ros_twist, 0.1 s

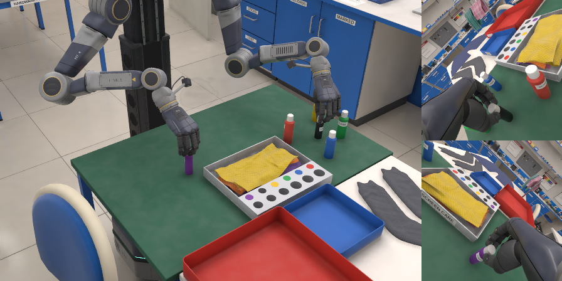R 425 -157 94, 10 1 -99, 98 15 10, 14, tips 15 29 124, 21 58 126, 4 59 125, -13 52 122, -28 54 109. L 519 315 84, 10 -4 -99, -90 42 -11, 14, tips 15 -31 124, 21 -60 126, 4 -60 125, -13 -54 122, -28 -56 109. Base. Camera 1423 -799 958, -66 48 -57, 58 81 0

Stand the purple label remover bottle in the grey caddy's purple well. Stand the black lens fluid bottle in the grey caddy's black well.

right_twist: {linear: {x: 0.009, y: 0.005, z: 0.100}, angular: {x: 0.00, y: 0.00, z: 0.00}}
right_gripper: {position: 0.000}
right_thumb: {thumb_x: 0.000, thumb_y: 0.000, thumb_z: 0.000}
right_index: {index_x: 0.000, index_y: 0.000, index_z: 0.000}
right_middle: {middle_x: 0.000, middle_y: 0.000, middle_z: 0.000}
right_ring: {ring_x: 0.000, ring_y: 0.000, ring_z: 0.000}
right_little: {little_x: 0.000, little_y: 0.000, little_z: 0.000}
left_twist: {linear: {x: 0.004, y: -0.006, z: 0.101}, angular: {x: 0.00, y: 0.00, z: 0.00}}
left_gripper: {position: 0.000}
left_thumb: {thumb_x: 0.000, thumb_y: 0.000, thumb_z: 0.000}
left_index: {index_x: 0.000, index_y: 0.000, index_z: 0.000}
left_middle: {middle_x: 0.000, middle_y: 0.000, middle_z: 0.000}
left_ring: {ring_x: 0.000, ring_y: 0.000, ring_z: 0.000}
left_little: {little_x: 0.000, little_y: 0.000, little_z: 0.000}
cmd_vel: {linear: {x: 0.000, y: 0.000}, angular: {z: 0.00}}
